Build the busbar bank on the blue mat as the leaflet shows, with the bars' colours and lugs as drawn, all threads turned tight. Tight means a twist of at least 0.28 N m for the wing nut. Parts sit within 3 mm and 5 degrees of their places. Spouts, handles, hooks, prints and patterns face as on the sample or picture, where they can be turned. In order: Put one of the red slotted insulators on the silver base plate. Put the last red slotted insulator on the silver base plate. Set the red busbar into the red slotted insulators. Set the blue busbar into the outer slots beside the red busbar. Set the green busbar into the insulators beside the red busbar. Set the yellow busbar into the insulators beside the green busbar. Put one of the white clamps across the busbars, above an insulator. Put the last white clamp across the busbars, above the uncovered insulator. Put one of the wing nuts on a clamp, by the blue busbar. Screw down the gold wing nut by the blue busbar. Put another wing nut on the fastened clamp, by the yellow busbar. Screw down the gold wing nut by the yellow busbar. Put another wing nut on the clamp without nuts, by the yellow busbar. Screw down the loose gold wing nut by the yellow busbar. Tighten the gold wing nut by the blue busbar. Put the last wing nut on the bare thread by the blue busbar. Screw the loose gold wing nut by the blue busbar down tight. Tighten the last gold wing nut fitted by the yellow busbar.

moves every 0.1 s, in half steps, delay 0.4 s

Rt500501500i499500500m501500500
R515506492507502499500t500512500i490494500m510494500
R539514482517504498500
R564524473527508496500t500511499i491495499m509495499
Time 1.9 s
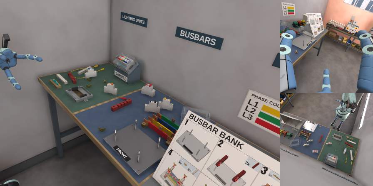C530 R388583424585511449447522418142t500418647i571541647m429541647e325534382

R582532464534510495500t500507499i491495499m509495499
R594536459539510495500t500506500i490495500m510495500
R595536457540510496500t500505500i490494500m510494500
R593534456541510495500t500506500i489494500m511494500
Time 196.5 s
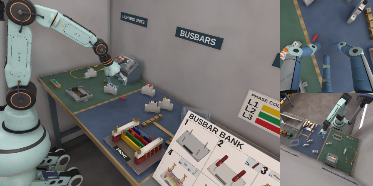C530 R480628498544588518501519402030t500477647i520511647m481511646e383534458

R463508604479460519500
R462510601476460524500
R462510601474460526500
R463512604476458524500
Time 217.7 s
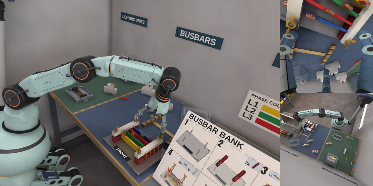C530 R526635425485597521443474578142t500422648i571541647m429541647e451580433

R484500482
R479500485t500497499
R475500490t500498499
R471498497
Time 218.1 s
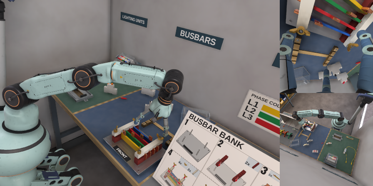C530 R527635420485597521443474578142t500419647i571541647m429541647e453587429

R474498507t500501500
R477500515
R485500521t500503501
R491500524t500504501
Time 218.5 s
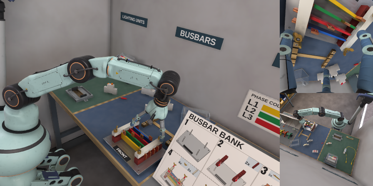C530 R522635417485597521442474578142t500415646i571541647m429541647e449579429

R500500523t500505502
R510498523t500505502
R518500519t500505502
R523500516
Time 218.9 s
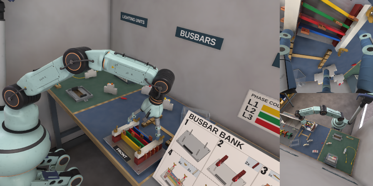C530 R518635421485597521443474578142t500414645i571541647m429541647e445571433

R527502509t500503501
R527502501
R525502492t500499499
R520502485t500497499
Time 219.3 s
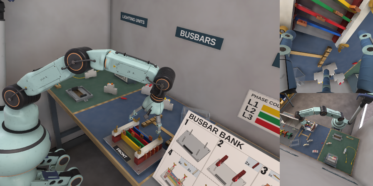C530 R520635425485597521443474578142t500419647i571541647m429541647e446572434

hold
Rt500495499
Rt500496498
R501500498t500496498
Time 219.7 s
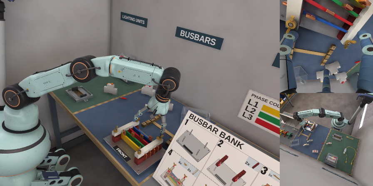C530 R526635425485597521443474578142t500423648i571541647m429541647e451580433

Rt500496498
hold
Rt500496499
hold
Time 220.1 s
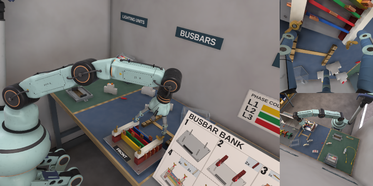C530 R526636424485597521443474578142t500420647i571541647m429541647e452583431

R501498496
R504498485
R504500475
R496502473
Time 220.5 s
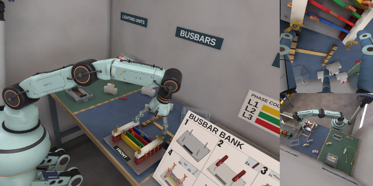C530 R526636424485597521443474578142t500418646i571541647m429541647e452584431

R486500479t500499500
R480498484
R476498488
R475498496t500501500
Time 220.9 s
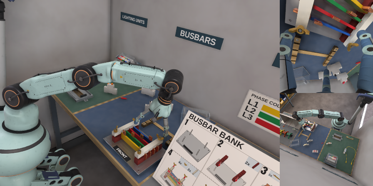C530 R527636420485597521443474578142t500417646i571541647m429541647e453587429

R473500504
R476500511
R481500518t500503501
R490500522
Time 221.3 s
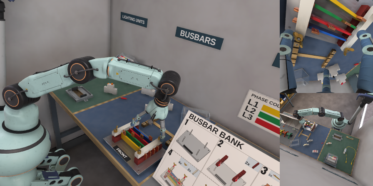C530 R523635417485597521442474578142t500416646i571541647m429541647e450580429

R497500523t500504501
R504500524t500504501
R512500523t500505502
R521500519
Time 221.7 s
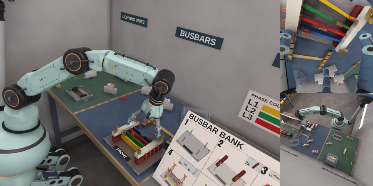C530 R518636420485597521442474578142t500415645i571541647m429541647e445572432

R524500514
R526502506
R527500496t500499500
R524502489t500498499
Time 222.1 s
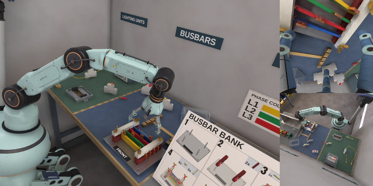C530 R519635425485597521443474578142t500419647i571541647m429541647e445571434

R520502485t500497499
R512502479t500496498
R504502475
R497500475t500495498
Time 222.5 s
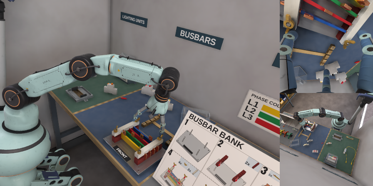C530 R525635425485597521443474578142t500422648i571541647m429541647e450579433

R489500478
R484500482t500496499
R479498485
R473500491
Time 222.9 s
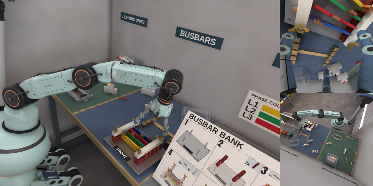C530 R527636421485597521443474578142t500420647i571541647m429541647e453586429

R472500500
R475498508
R479500514t500502500
R484500520t500503501
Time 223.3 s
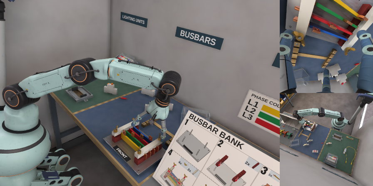C530 R523636417485597521442474577142t500416646i571541647m429541647e451581429

R491500524
R501500524t500505502
R510500523
R518500519t500507503
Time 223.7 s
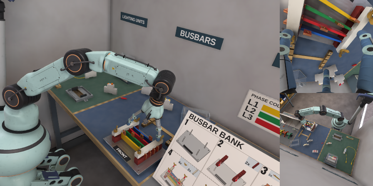C530 R518636419485597521442474578142t500414645i571541647m429541647e446572432

R521500519
R516498515t500505502
R505494509
R501484506
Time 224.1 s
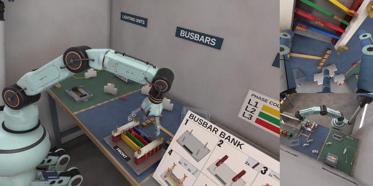C530 R518636423485597521444475579142t500415645i571541647m429541647e445571434

R497476500
R495474496t500499500
R495478496t500498499
R500488497t500497499
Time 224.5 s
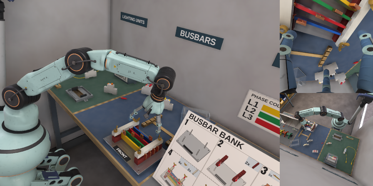C530 R520635425485597521444474579142t500421647i571541647m429541647e446573435

hold
R500500500
hold
hold
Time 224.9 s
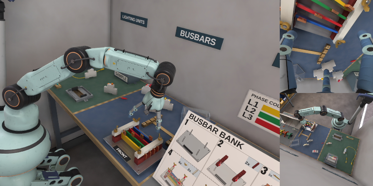C530 R519630425485597521443474578142t500420647i571541647m429541647e445571434

R506502492499522502500t500503500i497498500m503498500
R513502484496548502500t500512500i490494500m510494500
R519502477496570502500t500512500i490494500m510494500
R523502472494586501500t500510500i491495500m509494500
R525504469494592501500t500507500i491495500m509495500
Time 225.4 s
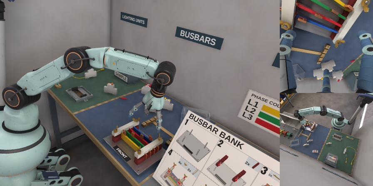C530 R519630425486597521445474579142t500418647i571541647m429541647e445571434

R525502472494592501500t500505500i491495500m510495500
R527502470493594502500t500505500i491495500m510495500
R527502470493594502500t500506500i491495500m509495500
R525504472494592501500t500507500i491495500m509494500
